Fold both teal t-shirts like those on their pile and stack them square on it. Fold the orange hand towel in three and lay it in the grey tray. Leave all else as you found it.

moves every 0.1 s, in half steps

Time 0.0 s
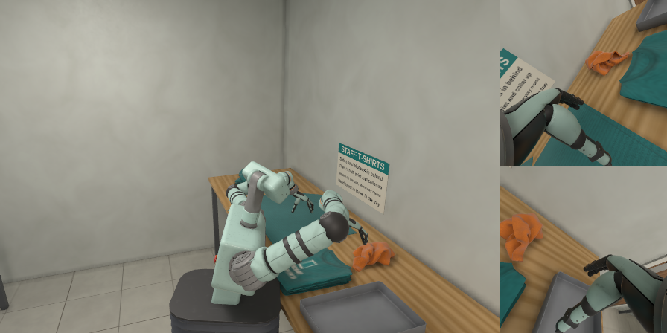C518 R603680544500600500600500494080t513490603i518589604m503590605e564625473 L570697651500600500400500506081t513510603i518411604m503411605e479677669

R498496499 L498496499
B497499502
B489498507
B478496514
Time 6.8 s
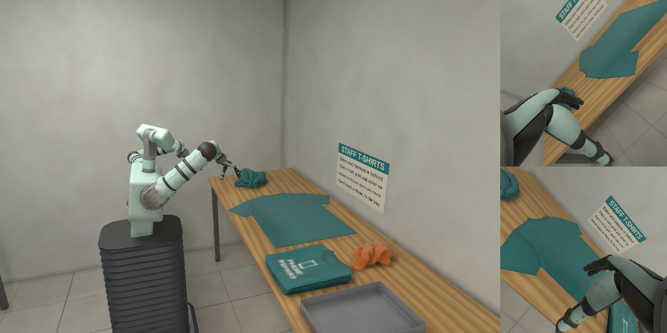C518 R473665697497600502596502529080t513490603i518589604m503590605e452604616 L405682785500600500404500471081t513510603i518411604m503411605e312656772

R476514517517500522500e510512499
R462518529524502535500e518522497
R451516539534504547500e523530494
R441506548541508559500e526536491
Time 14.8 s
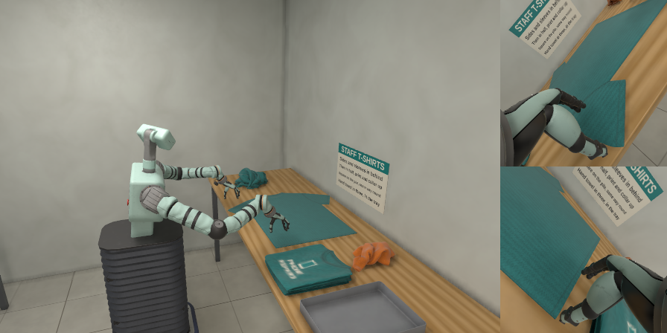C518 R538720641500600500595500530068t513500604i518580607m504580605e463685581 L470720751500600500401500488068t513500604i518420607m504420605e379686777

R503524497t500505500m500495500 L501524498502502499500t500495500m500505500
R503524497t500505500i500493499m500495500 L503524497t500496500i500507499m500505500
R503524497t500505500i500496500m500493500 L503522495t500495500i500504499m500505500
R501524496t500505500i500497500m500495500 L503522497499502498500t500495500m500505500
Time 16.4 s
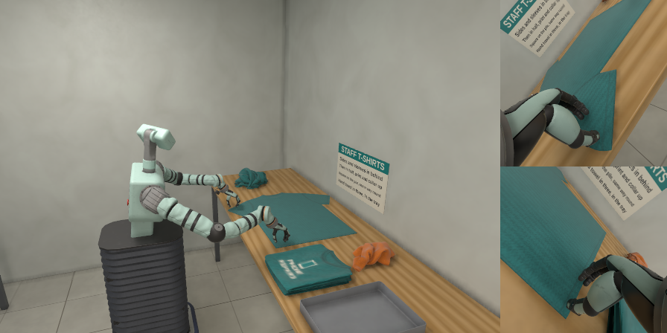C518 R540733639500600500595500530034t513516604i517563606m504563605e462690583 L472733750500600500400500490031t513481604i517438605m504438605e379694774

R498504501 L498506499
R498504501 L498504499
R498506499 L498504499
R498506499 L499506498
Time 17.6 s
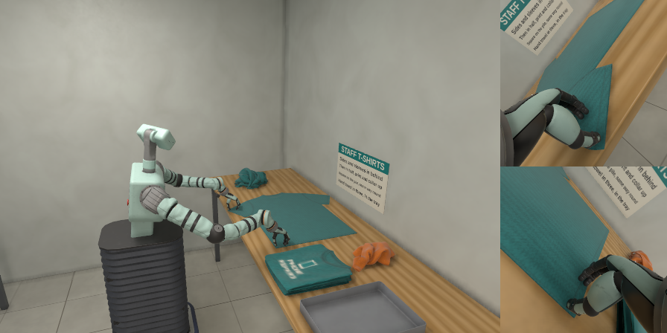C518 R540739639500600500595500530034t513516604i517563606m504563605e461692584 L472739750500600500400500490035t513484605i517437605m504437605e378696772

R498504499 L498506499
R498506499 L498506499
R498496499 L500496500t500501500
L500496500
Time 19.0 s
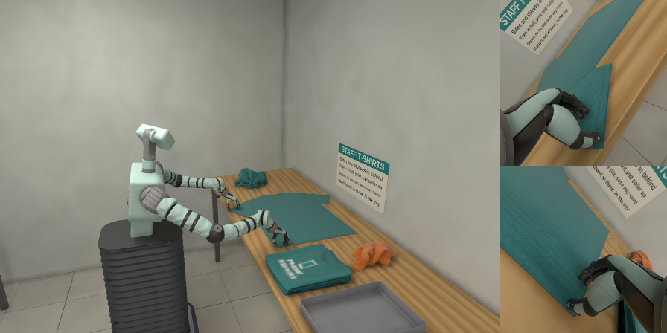C518 R540739640501600500595499530035t513516604i518564605m503563605e461692585 L472739750501600500400501490035t513484604i518436605m504436605e378697772

hold
Lm499501500
hold
L498504501
Li500501500m500501501
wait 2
R499502498t500503500i500497499m500499500 Lt500497500i500502500m500502500
Rt500509499i500493499m500497500 Lt501488498i500507499m500504499
Rt501516497i499489498m500495499 Lt501481495i499512497m500507498
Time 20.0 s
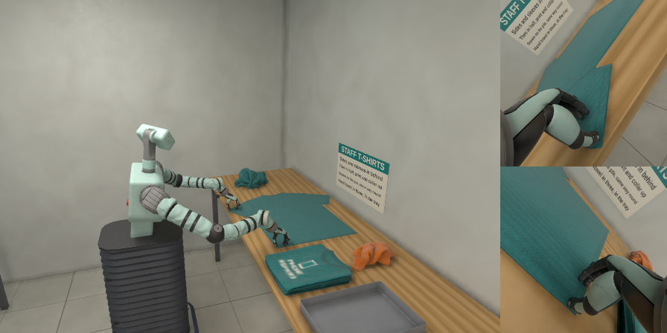C518 R540739639501600500595499530028t513520604i518560605m503561605e461692585 L472740750501600500400501490027t513479604i518440605m503439605e378697772

Rt501515497i499489498m500494499 Lt501482495i499512497m500507498
Rt501514496i499489497m500494498 Lt501487497i500510498m500506499
Rt500505499i500494499m500496500 L498502499t500497500i500504500m500503500
R496500499t500499501i500498500 L498502499t500503502i500500501m500501501
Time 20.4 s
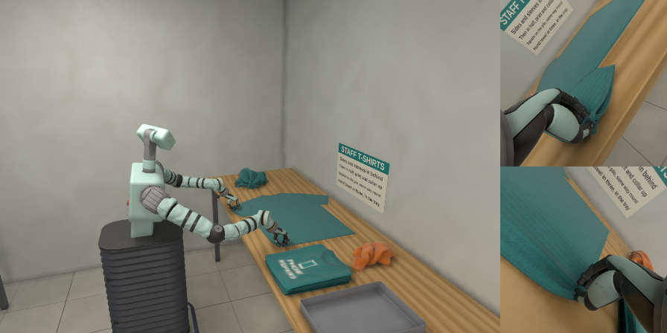C518 R540740639500600500595500530007t514533601i517551603m503555603e461692585 L472740750501600500400501490005t514465601i517449603m503446603e378697772

Rt499495502i501501501 Lt499505502
R498502499t499495502m500500501 L498504499t499506502i500498501
Rt499496501i500501501 L498506499t499505502m500500501
Rt500496501 Lt500505502i501497501m500499501
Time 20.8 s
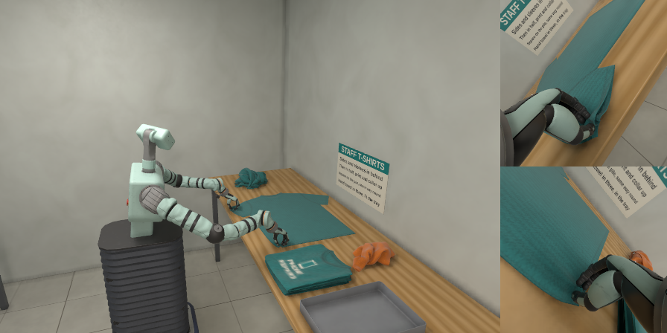C518 R540740639500600500595500530012t513528603i517551604m503554604e461692585 L472740750501600500400501490010t513470602i517449604m503446604e378697772

Ri500501501 Lt500505502
Rt500497501i500502501 Li500497501m500499501
Rt500496501i500504501m500502501 Lt500507501i500496501m500498501
Rt500494501i500506501m500503501 L498506499t500509502i500495502m500496502
Rt500494501i500506501m500504501 Li500494501m500496501
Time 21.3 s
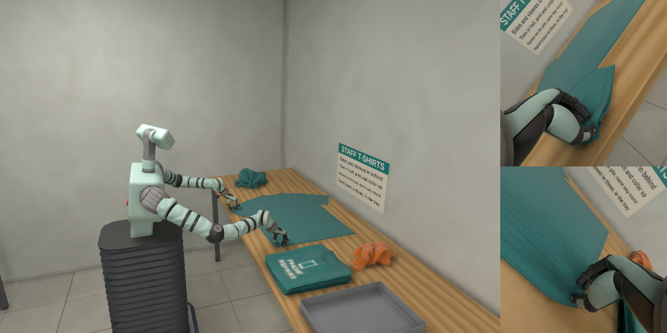C518 R540740639500600500595500530017t513525604i517553605m503555604e461692585 L472740750501600500400501490015t513473603i517447604m503445604e378697772

Rt500494501i500507501m500504501 Lt500508501i500494501m500496501
Rt500495501 Lt500508501i500494501m500496501
R500502500t500497501i501504501m500501501 L500506500t500506501i500497501m500498501
Lt500503501
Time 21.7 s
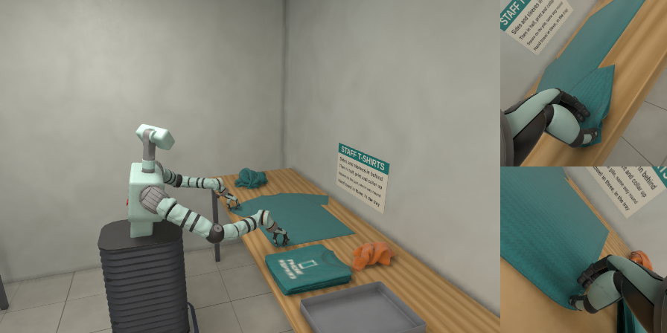C518 R540739639500600500595500530023t513521605i518557605m503557605e461692585 L472740750501600500400501490021t513477604i517444605m503443605e379697772

Rm500500501 Lt500494499i500502500m500501500
Rt500499500 L498506499t501487497i500507498m500503499
Rm500500501 Lt501483496i500509498m500505499
Rt499500500i500501500 Lt501488497i500507498m500504499
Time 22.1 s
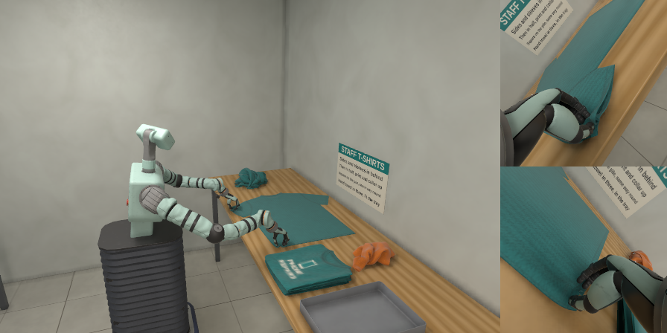C518 R540739639500600500595500530023t513521605i518557605m504556605e461692585 L472740750501600500400501490004t514465601i517450603m503447603e379697772

Rt500505499i500498499m500499500 Lt501489496i500508498m500505499
Rt501514497i499492498m500497499 Lt501495498i500505499m500503500
R498502499t502521493i499487496m500494497 Lt500499500i500503500m500501501
Rt502520493i499487496m500493498 L498506499t500502501i500501500
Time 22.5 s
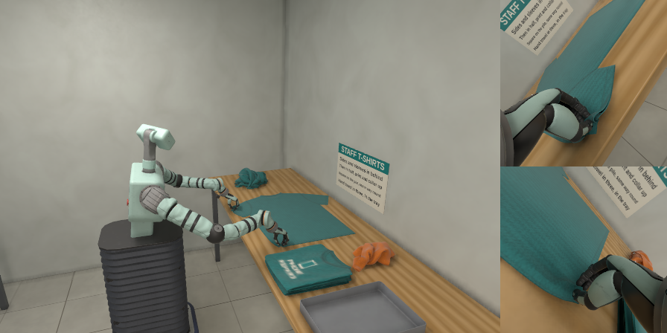C518 R540740639500600500595500530003t514535601i517549603m504552603e461692585 L472740750501600500400501490000t514463601i518451604m503450603e378697772

Rt501511496i500492498 Lt499504502i500500501m500499501
R498500501t500504499i500496499m500498500 L496506499t499504502i500499501
R498502501t500501500i500498500m500499500 Lt500505502i500498501
Rt500499501i500499500m500499501 Lm500499501
Rt500497501i500500501m500500501 Lt500504501
R498504501t499496502i500501501 L498506499i500498501m500499501
Lt500504501
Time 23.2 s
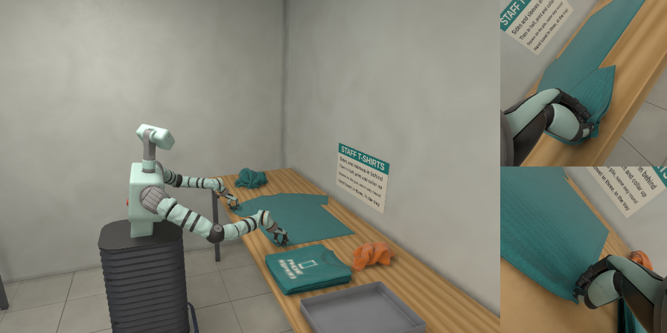C518 R540740639501600500595499530004t513532603i517548604m503550604e461692585 L472740750501600500400501490005t513467603i517450604m503450604e378697772

Rt499497501
Lt500504501i500498501m500499501
Rt500496501i500503501m500501501 Lt500504502m500498501
Lt500502501m500499501
Rt500495501i501503501 Lt500497499i500501499m500501500
Rt499496501i501503501m500500501 L498506501t501492497i500505498m500503499
Rt499496501i501503501 Lt501494498i500504499
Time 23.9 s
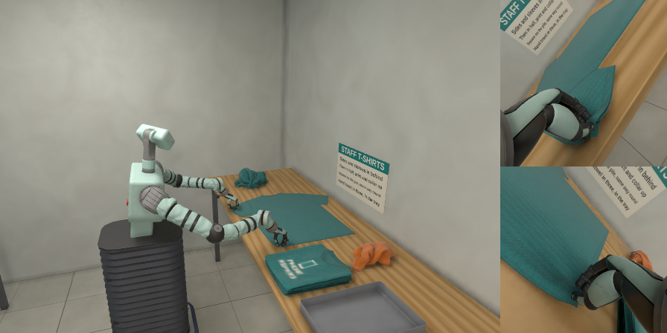C518 R540740639500600500595499530008t513529604i518549605m503550605e461692585 L472740750501600500400501490001t513465602i517452604m503451604e379697772

Rt500498501i500502501m500501501 Lt501489496i500508498m500504499
Rt501509497i500495498m500498499 L498504499t502482491i499513495m500506498
R498504499t502519493i499489496m500495498 Lt502481491
Rt503524490i499485494m500493497 L498506499t502483492
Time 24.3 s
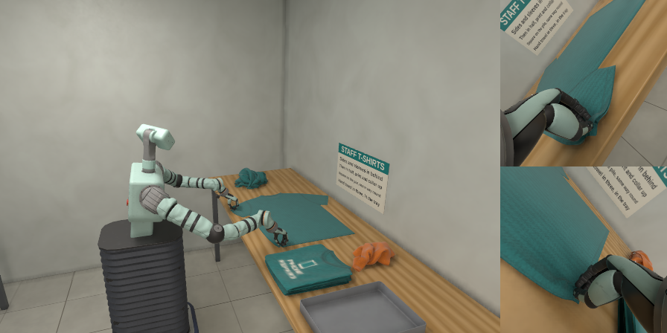C518 R540740639500600500595500530000t513535602i517546604m503548604e461692585 L472740750501600500400501490000t513464602i516452604m503455603e378697772

Rt503525487i499484492m500492497 Lt503479489i500515493m501505498
Rt504526485i499482491m501491496 Li500516493
Rt504527484i499481490 Lt504475486i500519491m501506497
Rm501490496 Lt505474485m500507497
R498504501t504527484i499480490 Li501520491
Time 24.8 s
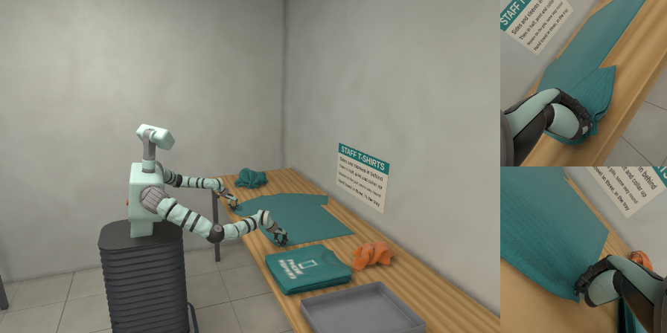C518 R540740639500600500595500530000t514536602i518546604m504547604e461692585 L472740750501600500400501490000t514463602i518452604m504457602e378697772

Lt504474484i499521490m500507497
Rm500490495 Lt504473484
Rt504528483
Ri499480489
Li498522490m500503499
L499504498
Li498522489
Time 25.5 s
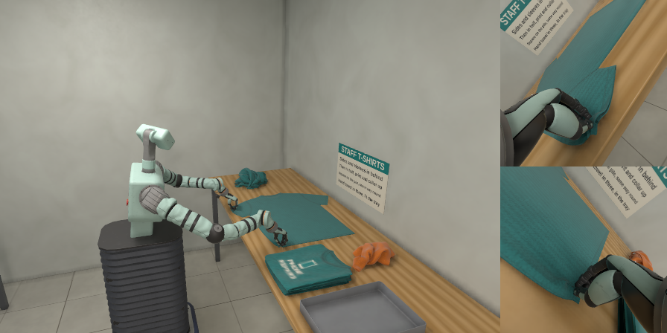C518 R540740640500600500595500530000t513536602i517546604m504547604e461692585 L472740750501600500400501490000t513463602i517452605m504461601e378697772

L498506499t504472483i499523489
hold
hold
R495496497 L496494499t504471483m501503498
R491486496 L491482498501498504500
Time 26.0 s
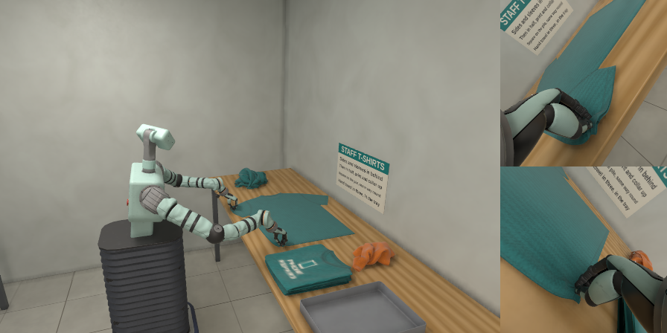C518 R540739639500600500595500530000t513539601i518546604m504543602e461692585 L472739750500600500400500490000t513462602i517452605m504461601e378696772

R479478491t504525485 L479472493i499524488
R463474487i498480490 L463466485t504472483
R452480484501500502500 L452470482m499505498
R446488484m500494497 L448482483
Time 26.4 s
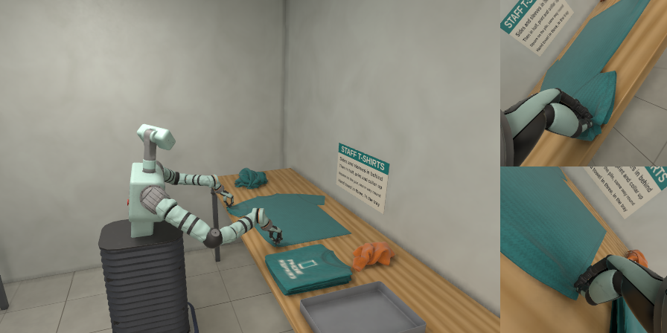C518 R532735637500600500595500530000t513542601i518545604m504542602e458693577 L464733747500600501401500489000t513460602i518452606m504460602e374693775

R446494484i498480489 L448490483
R448496483i498479489 L448494483i498524487m501505497
R448496483t506520487m501495498 L448496483
R446498484t506519488 L448496483m501506497
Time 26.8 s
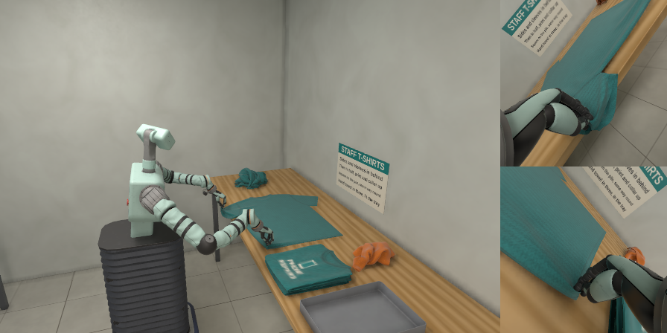C518 R520735633500600500595500530000t511551596i517537601m502541602e453695568 L452732744500600501401500489000t512455600i519454605m505460602e365692777

R448496483t505512493 L448496483
R448496483i499488493 L448496483
R446498484t505512492m502494497 L446496484
R456498485 L455496488
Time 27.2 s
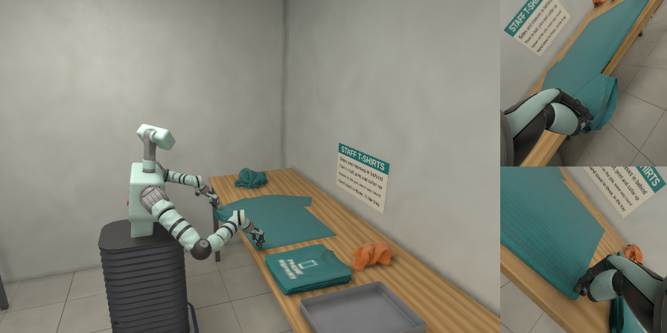C518 R509734629500600500595500530000t512551596i517536601m503542603e448697560 L441732740500600501401500489000t512455600i519454605m504460602e356689779

R477498492t505512492m501493497 L479496493
R495498497
L500500500
Rt505509495i499491495m502495497
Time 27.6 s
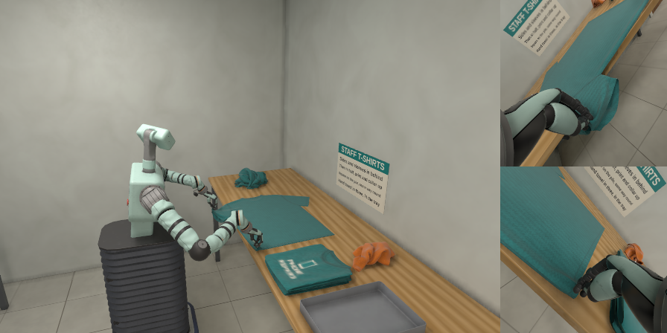C518 R508734629499600500595501530000t511552596i517535601m502540602e447697558 L439732740499600500401499490000t512455600i519454605m504460602e355688779

Rt503502500i500496497m502498499
Rt502495504i501501499m501500500
Rt499488508i501505501m500503502
Rt498485508i500507502m500504502
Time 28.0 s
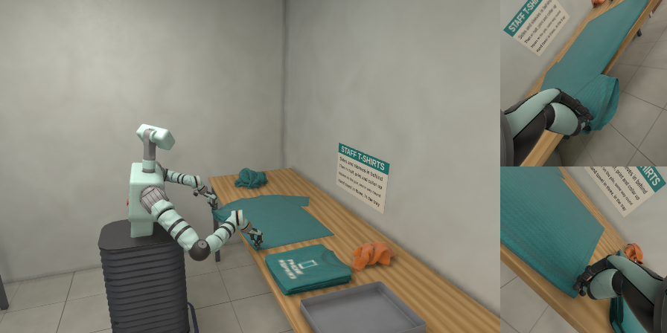C518 R507734629499600500595501530000t513550599i519540602m503542604e447697558 L439732740499600500401499490000t512455600i519454605m504460602e354688779

Rm500503501
Rt498488505i500502501m500501501
Ri501501501
R496496499t498488504
R488496495m500501500 L491496498
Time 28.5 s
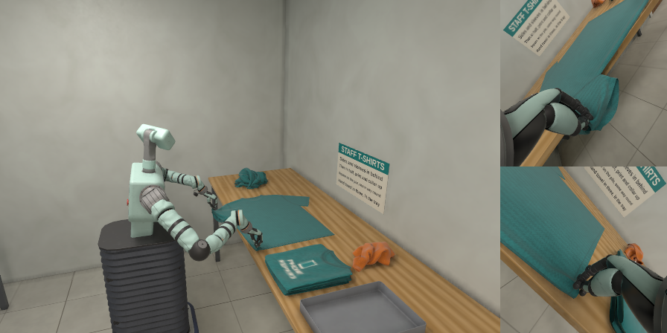C518 R507734629499600500595501530000t513549600i520541603m503542605e446697558 L439732740499600500401499490000t512455600i519454605m504460602e354688779

R479494491t497489503i501500501m500501500 L484494496
R468490488 L478492494
R459488486i501501501 L473490491
R456490483 L470490490
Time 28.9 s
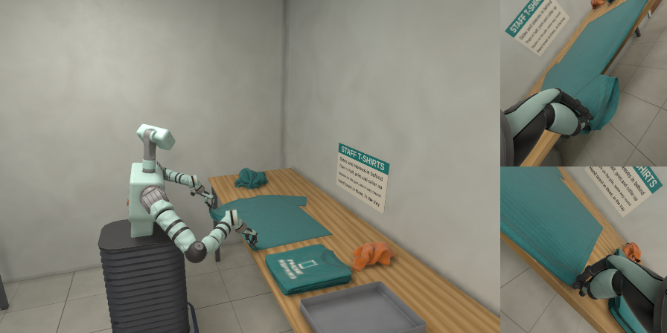C518 R500733626500600500595500530000t513548600i521541603m503541604e443696554 L434730738499600500401499490000t512455600i519454605m504460603e351686780

R456490485500500500500 L473492491499502498500
R468492488i501501501 L479494493
R479494493500500500500t496490503 L484494496
R489496497
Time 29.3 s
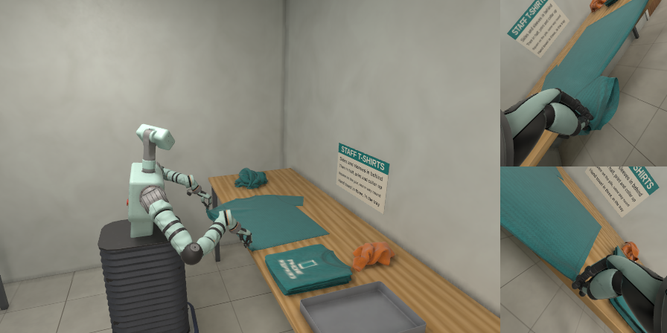C518 R494731624500600500595500530000t513547600i521541604m503541604e440695549 L430730737500600500400500490000t512455600i519454605m504460603e348684780

hold
hold
hold
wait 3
R500488500i501501500 L504488501
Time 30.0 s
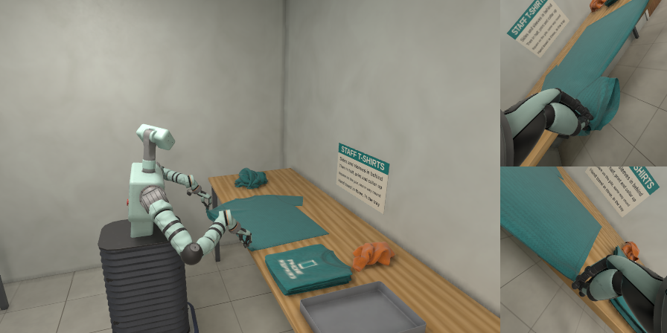C518 R493731624500600500595500530000t513547600i521541604m503541604e440695549 L431729737500600500400500490000t512455600i519454605m504460602e348684780

R500480500t496490504i501502501 L512478505
R502472501t496485504i501506501m500506502 L521468509500498500500
R505466503t495484504i501507501 L528462511
R507464504t495479504i501511501m499510502 L532458512
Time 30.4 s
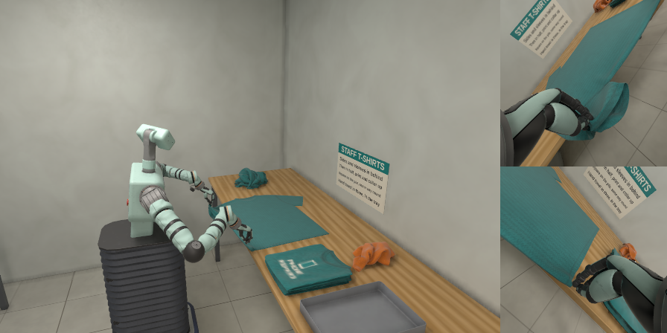C518 R495725625500600500595500530000t512539602i522546605m503544604e442693549 L436722739500600500401500490000t512455600i519454605m504460603e352681782

R509464504t496487503i501505501m499506502 L534458511500498500500
R509466504t499489501i499507500m500508500 L534462511
R510468506t501497500i499502500m500503500 L535464513500498500500
R512470507t502492500i498507500m500508500 L535462513
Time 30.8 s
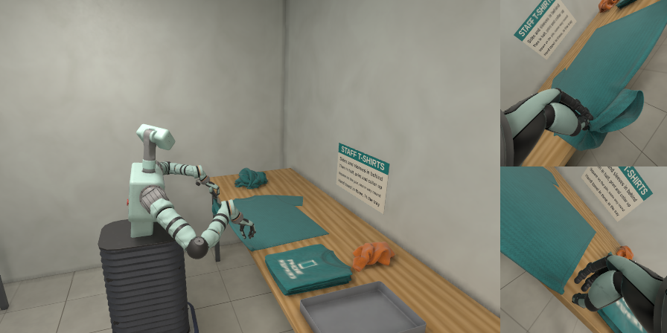C518 R497718626500600500595500530013t509526604i522552605m503552605e446689551 L444714742499600500401499488000t512455600i519454605m504460603e360678783

R515470508t502498500i499502500m500503500 L537464513499498498500
R517470508t501493500i498506500m500507500 L537466515
R519472509t501498500i498502500m501502500 L537466515502498499500
R522474511t501493500i498506500m500506500 L539468514502496499500
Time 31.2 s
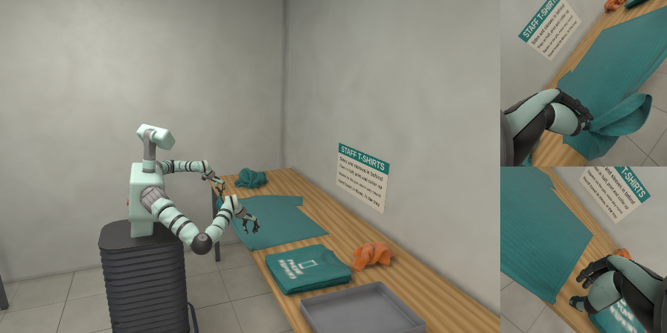C518 R502713628500600500595500530024t511521604i520558605m503558605e450687554 L453707746499600500401499486000t512455600i519454605m504460603e367675783

R524476510t501498500i498502500m500502500 L541470514
R522478511t501493500i499507500m500507500 L542472515499498498500
R522480511t501498500i499502500m500502500 L542476517499498498500
R524482512t501493500i499507500m500507500 L544480517
